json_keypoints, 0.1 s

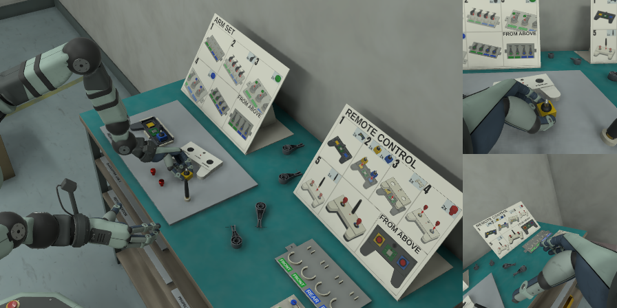R 511 -129 263, 41 82 -40, 86 -50 -13, 81, tips 13 -10 103, 18 89 104, 3 90 105, -11 90 102. L 572 259 23, 58 -45 -68, -61 -79 0, 14, tips 13 -21 104, 13 -57 106, 5 -36 62, -8 -34 56. Base. Camera 715 -875 1099, -1 75 -66, 100 1 0
{"right": {"points": [461.0, -227.1, 311.5, 467.5, -104.0, 269.8, 553.7, -154.1, 256.6], "thumb": [12.5, -10.3, 103.3], "index": [17.8, 89.0, 104.3], "middle": [3.3, 89.6, 105.3], "ring": [-10.6, 89.9, 102.2]}, "left": {"points": [501.9, 313.3, 104.0, 561.4, 245.9, 22.8, 582.0, 272.5, 22.8], "thumb": [12.9, -20.5, 104.4], "index": [13.1, -57.2, 105.5], "middle": [4.7, -36.5, 62.3], "ring": [-8.4, -33.7, 55.9]}, "base": [0.0, 0.0, 0.000]}

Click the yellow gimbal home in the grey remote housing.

{"right": {"points": [461.0, -226.8, 311.6, 467.4, -103.8, 269.8, 553.7, -153.9, 256.6]}, "left": {"points": [501.8, 313.4, 104.0, 565.5, 251.3, 22.9, 577.8, 267.1, 22.8], "thumb": [12.9, -24.4, 104.3], "index": [13.1, -52.9, 105.4], "middle": [4.6, -36.6, 62.5], "ring": [-8.4, -33.7, 54.9]}}
